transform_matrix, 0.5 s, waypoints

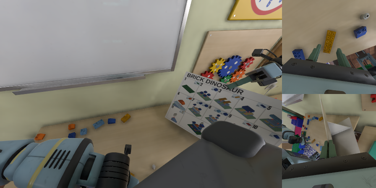R 289 -553 320, 43 59 -68, 32 -81 -49, 3. L 251 -6 58, -2 0 -100, -80 -59 1, 52. Base. Camera 178 -40 565, 67 -36 -65, -47 -88 0
right matrix: 0.844 0.322 0.429 0.289 0.008 -0.807 0.591 -0.553 0.537 -0.495 -0.683 0.320; gripper: 0.003
left matrix: 0.594 -0.805 -0.016 0.251 -0.805 -0.594 0.000 -0.006 -0.010 0.013 -1.000 0.058; gripper: 0.052
base: 0.000 0.000 0.000

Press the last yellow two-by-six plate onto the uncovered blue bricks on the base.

right matrix: 0.845 0.322 0.428 0.288 0.005 -0.804 0.594 -0.553 0.536 -0.499 -0.681 0.320; gripper: 0.000
left matrix: 0.597 -0.802 -0.009 0.253 -0.802 -0.597 -0.006 -0.008 -0.001 0.011 -1.000 0.045
